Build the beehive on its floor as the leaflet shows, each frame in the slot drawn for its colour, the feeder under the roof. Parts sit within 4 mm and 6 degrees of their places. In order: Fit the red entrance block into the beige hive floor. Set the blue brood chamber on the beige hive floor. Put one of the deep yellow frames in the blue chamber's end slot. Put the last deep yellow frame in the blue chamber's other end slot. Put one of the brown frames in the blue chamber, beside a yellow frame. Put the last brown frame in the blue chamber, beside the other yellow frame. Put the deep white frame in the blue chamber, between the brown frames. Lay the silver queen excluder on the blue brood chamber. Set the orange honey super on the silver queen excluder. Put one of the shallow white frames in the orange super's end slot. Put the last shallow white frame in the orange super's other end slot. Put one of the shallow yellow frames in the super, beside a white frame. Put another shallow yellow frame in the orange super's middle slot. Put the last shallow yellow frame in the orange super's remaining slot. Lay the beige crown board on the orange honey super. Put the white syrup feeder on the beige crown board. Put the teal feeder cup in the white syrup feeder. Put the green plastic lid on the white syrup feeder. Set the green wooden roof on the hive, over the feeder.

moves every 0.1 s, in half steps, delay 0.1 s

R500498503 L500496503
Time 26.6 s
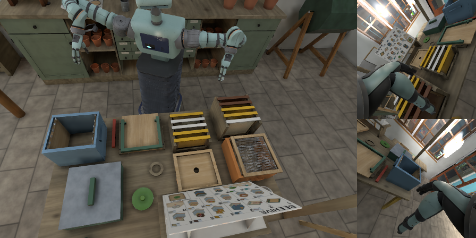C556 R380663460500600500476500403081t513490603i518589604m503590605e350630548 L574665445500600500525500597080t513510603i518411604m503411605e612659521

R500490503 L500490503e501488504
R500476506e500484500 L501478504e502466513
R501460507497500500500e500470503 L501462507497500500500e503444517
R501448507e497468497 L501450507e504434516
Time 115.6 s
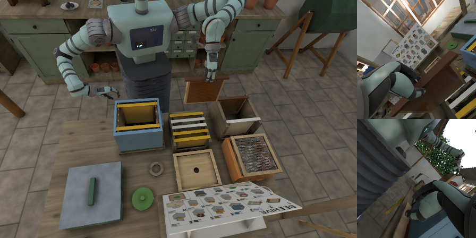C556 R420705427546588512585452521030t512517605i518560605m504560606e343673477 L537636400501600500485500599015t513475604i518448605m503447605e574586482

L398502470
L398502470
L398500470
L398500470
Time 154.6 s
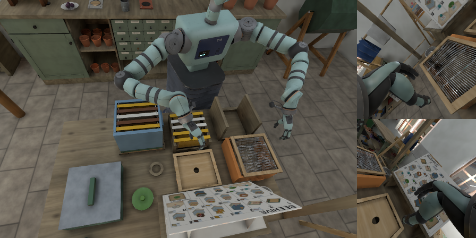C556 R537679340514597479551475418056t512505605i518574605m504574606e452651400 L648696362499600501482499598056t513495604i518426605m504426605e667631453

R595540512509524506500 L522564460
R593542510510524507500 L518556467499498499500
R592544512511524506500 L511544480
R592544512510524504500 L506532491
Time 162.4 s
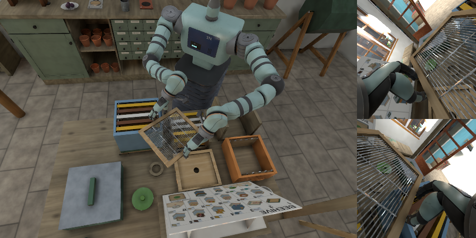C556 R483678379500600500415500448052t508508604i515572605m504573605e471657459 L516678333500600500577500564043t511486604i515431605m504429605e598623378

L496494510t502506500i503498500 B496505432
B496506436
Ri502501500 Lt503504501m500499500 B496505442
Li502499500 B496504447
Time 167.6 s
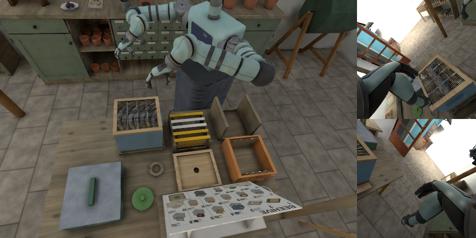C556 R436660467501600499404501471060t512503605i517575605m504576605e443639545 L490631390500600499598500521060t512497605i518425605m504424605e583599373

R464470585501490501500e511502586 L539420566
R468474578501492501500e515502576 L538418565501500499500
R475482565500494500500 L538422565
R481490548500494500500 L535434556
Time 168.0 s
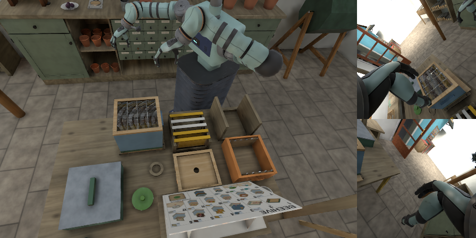C556 R429655484500600499407500464060t512503605i517575605m504576605e446639562 L498614404500600499598500521060t512497605i518425605m504424605e585590376

R485496536501494501500 L529444548
R493498518 L524460538
R499498504 L519474529501500501500
L513486515
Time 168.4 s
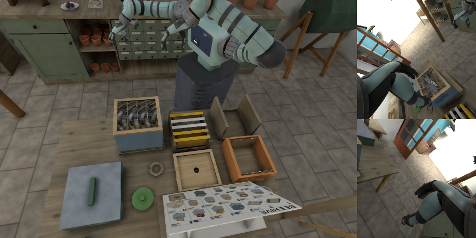C556 R426655488500600499408500462060t512503605i517575605m504576605e448640567 L503605413500600500598500522060t512497605i518425605m504424605e585586379

hold
hold
L501498501
hold
hold
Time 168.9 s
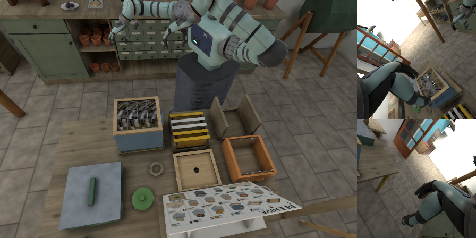C556 R426655488500600500408500462060t512503605i517575605m504576605e448640567 L503605413500600500598500521060t512497605i518425605m504424605e585585379

B500500501
B500500505
B500500512
B500500519
B500500525
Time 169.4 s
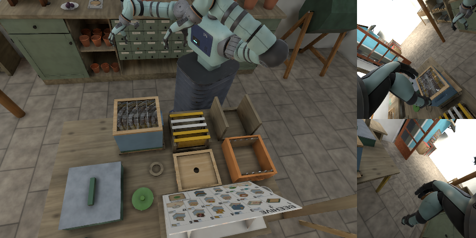C556 R427655485500600500409500460060t512503605i517575605m504576605e446640563 L506605412500600500597500524060t512497605i518425605m504424605e590585380

B501500531
B501500537
B500501543
B500501549
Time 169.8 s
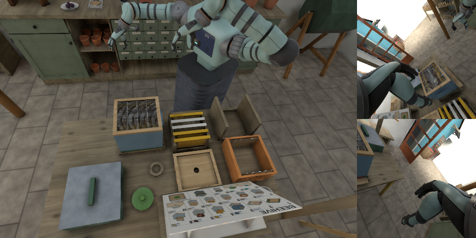C556 R428655473500600500412500452060t512503605i517575605m504576605e441640553 L513605407500600500595500532060t512497605i518425605m504424605e599585382

B501500554
B501500559
B500500563
R501498501 B500500567
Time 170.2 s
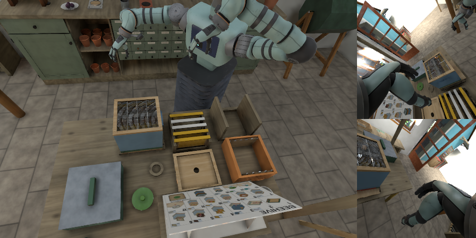C556 R436655447500600500423500436060t512503605i517575605m504576605e433640525 L532605399500600500587500549060t512497605i518425605m504424605e623585392

B501501571
B501501574
B501500577
B501500579
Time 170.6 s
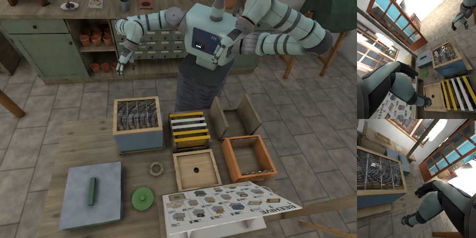C556 R451655420500600500439500421060t512503605i517575605m504576605e431640495 L555605394500600500574500567060t512497605i518425605m504424605e646585408

B501501581
B501501582
B501500583
B500500584
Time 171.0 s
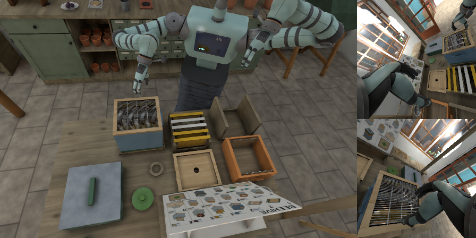C556 R475655394500600500460500408060t512503605i517575605m504576605e436640461 L582605394500600500555500584060t512497605i518425605m504424605e667585431

B500501584
B501501582
B501500581
B501500580
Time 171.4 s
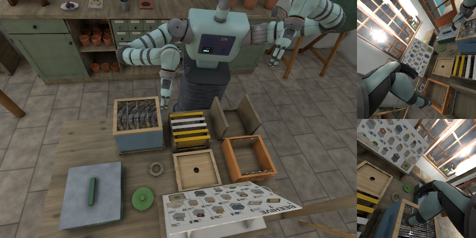C556 R505655374500600500485500401060t512503605i517575605m504576605e451640429 L609605402500600500532500595060t512497605i518425605m504424605e681585459

B501501577
B501501575
B501500572
B500500568
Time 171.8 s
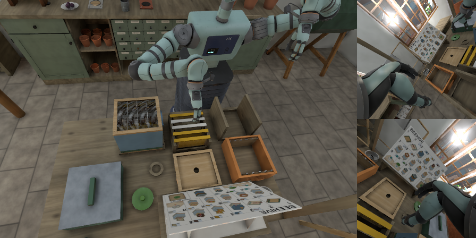C556 R533655364500600500506500400060t512503605i517575605m504576605e465640410 L628605413500600500511500599060t512497605i518425605m504424605e687585480

B500500564
B501500560
B501501555
B500501550
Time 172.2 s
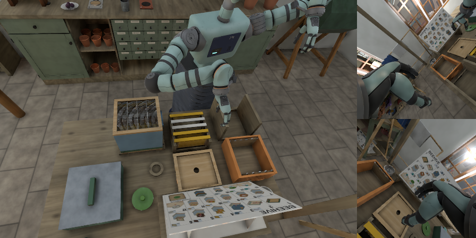C556 R563655360500600500528500404060t512503605i517575605m504576605e490640388 L646605429500600499489500599060t512497605i518425605m504424605e688585509

B500500544
B501500539
B501500533
B500500527
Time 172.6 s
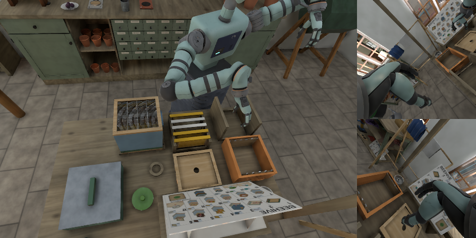C556 R580655361500600500539500408060t512503605i517575605m504576605e501640381 L654605439500600499477500597060t512497605i518425605m504424605e687585521

B500500521
B500500514
B500500507
hold
